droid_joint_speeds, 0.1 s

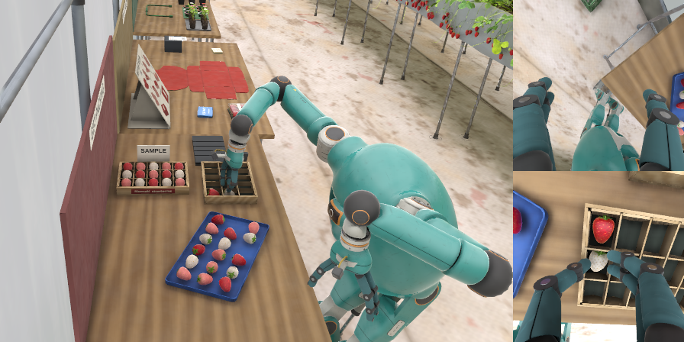R joints 104 104 -76 130 95 -79 142, 410 -339 61, 13 -4 -99, -1 -100 4, 23, tips 0 -20 146, 12 20 147, -12 20 147. L joints 140 111 -87 111 -66 109 -21, 376 412 225, 0 0 -100, 59 -81 0, 126, tips 0 75 145, 12 -74 147, -12 -74 147. Torso joints 395. Camera 905 1157 1027, -32 -81 -50, -94 32 8

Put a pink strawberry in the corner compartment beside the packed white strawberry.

[-0.09, 0.07, -0.03, 0.21, -0.36, 0.21, 0.17, 0.87, 0.000, 0.014, 0.001, 0.000, 0.000, 0.000, 0.000, 0.000, 0.000, 0.00, 0.01, 0.00, 0.01, 0.00, 0.00, 0.00, 0.00, 0.000, 0.000, 0.000, 0.000, 0.000, 0.000, 0.000, 0.000, 0.000, 0.000]
